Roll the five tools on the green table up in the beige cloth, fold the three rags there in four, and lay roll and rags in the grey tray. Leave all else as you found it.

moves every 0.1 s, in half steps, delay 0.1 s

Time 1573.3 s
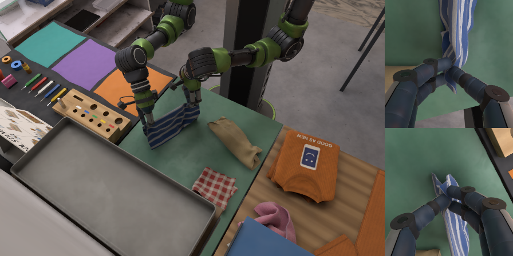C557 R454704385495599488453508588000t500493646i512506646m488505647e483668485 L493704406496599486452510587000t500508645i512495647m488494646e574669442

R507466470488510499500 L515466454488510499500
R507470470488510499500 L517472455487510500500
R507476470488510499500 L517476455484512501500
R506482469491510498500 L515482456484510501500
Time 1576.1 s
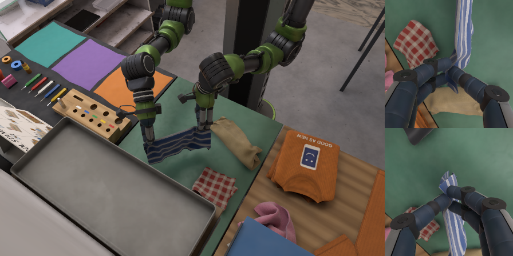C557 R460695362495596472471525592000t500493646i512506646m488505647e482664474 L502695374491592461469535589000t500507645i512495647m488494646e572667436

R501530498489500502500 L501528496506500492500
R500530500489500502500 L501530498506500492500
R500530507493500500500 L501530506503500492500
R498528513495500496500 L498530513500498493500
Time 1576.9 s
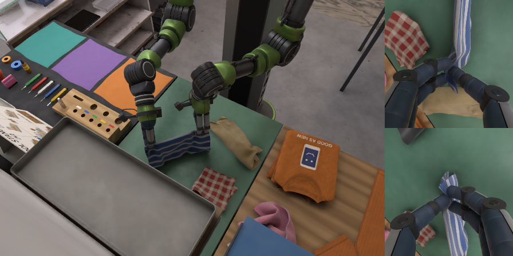C557 R458705366498594465471533590000t500493646i512506646m488505647e484667482 L501705378500593463471535589000t500507645i512495647m488494646e571667436

R492526534498500493500 L492526534498500496500
R493524530496500495500 L493526530496500495500
R492524527496500495500 L494524528496500495500
R493524525496500495500 L495524526496500495500
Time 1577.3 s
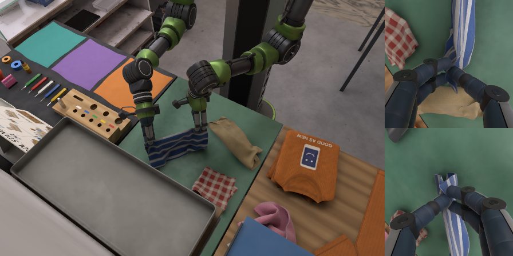C557 R457710371502593463472536589000t500493646i512506646m488505647e485668487 L499710383503592461472538588000t500507645i512495647m488494646e571668439

R493522525496500495500 L495522526496498495500
R495522526496500495500 L495522526496498495500
R494522528496498495500 L494522528496500495500
R491524528496498495500 L494524528496500495500
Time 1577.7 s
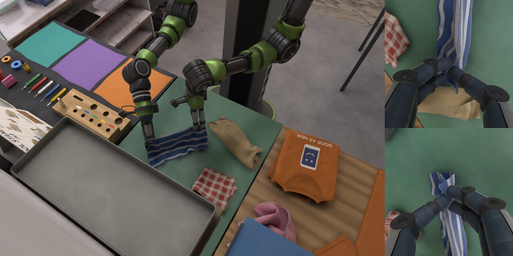C557 R456714375505592461473538588000t500493646i512506646m488505647e485669491 L498714387506591459473541587000t500507645i512495647m488494646e571668440

R491526531496500495500 L491526531496500495500
R491528531496500495500 L490528533496500495500
R492528534495500494500 L491528536496500495500
R491530536495500494500 L492528537496500495500
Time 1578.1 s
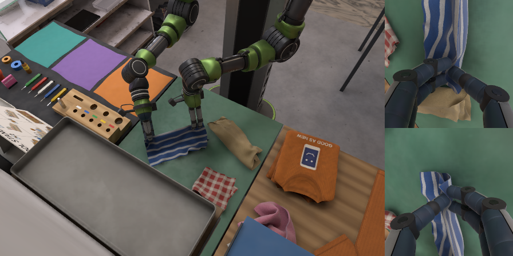C557 R454719380508591459474541587000t500493646i512506646m488505647e486669494 L496719392509590457474543586000t500507645i512495647m488494646e571668442

R489528537495500494500 L492528537496500495500
R491526536495500494500 L492526537495500494500
R492522534494500495500 L492522534494500495500
R493520532492500497500 L493520532492500497500
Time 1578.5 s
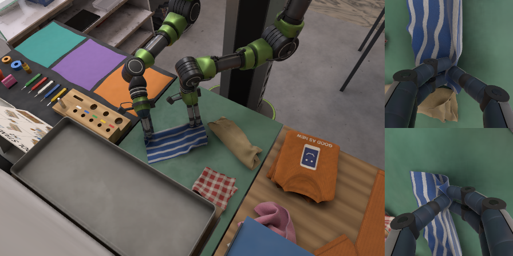C557 R453724386512589456476545586000t500493646i512506646m488505647e488670498 L494724398513588455476547585000t500507645i512495647m488494646e571668443

R491518531492500497500 L494518531492500497500
R493516532492500497500 L496518532491500498500
R493514530491500498500 L494514531491500498500
R494512528491500498500 L495512529491500498500
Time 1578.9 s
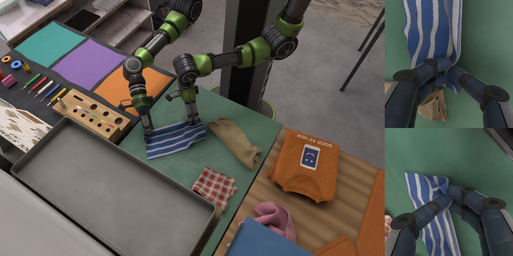C557 R451727392514587452477550584000t500493646i512506646m488505647e490670501 L493727404514586450476552582000t500507645i512495647m488494646e571668445

R495508519 L497508520494500498500
hold
hold
hold
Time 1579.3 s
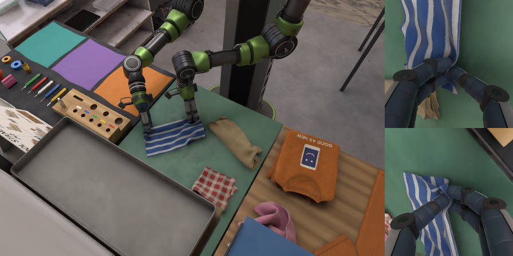C557 R450728394514585450477552582000t500493646i512506646m488505647e490670503 L492728406515584448477554581000t500507645i512495647m488494646e571668446

R502498497i500488495 L501498498t500486493i500512494m500510495
R504496495t500510494i500494497m500493496 L502496497t500492496i500506496m500505497
R504494495t500497498i500505499m500505499 L504494495t500504499i500495498m500495499
R504494495t500488500i500512500m500513500 L505494494t500512500i500487499m500488500
R502494494t500486500i500514500m500514500 L505496494t500514501i500486500m500487501
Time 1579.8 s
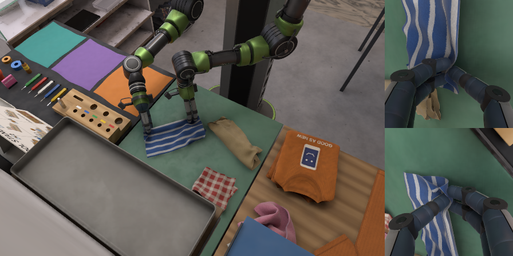C557 R451728393514586450477552582002t500490645i512509646m488509646e490670502 L493727405515584448477554581003t500511644i512491645m488490645e571668446

R505496494i500511501 L503496492i500489501
R504496495t500495500i500505500m500505500 Lt500504501i500495501m500496501
Rt500499500 Lm500499500
hold
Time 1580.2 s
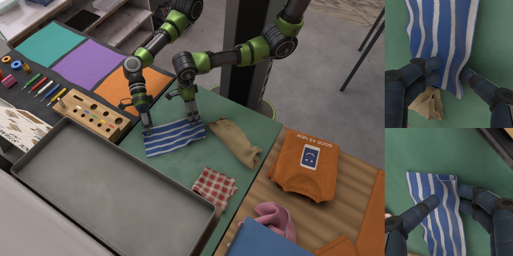C557 R451727392514586450477552582023t500480645i512519646m488519646e490670502 L493727404515584448477554581022t500520646i512480647m488481647e571668446

L502498501
Li500501500
R500498503 L500498503
R499498514 L499496514
R495492526 L495492526
R492474534 L493474535
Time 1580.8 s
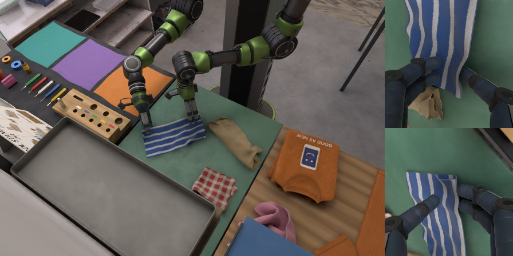C557 R450727394514586450477552582023t500480645i512519646m488519646e491670503 L492726406515584448477554581022t500520646i512481647m488481647e571668446

R493454530 L493456535
R497450520502492507500 L499448527504496508500
R503458510506482512500 L509454514509490514500
R504466501510476517500 L519462504511486518500
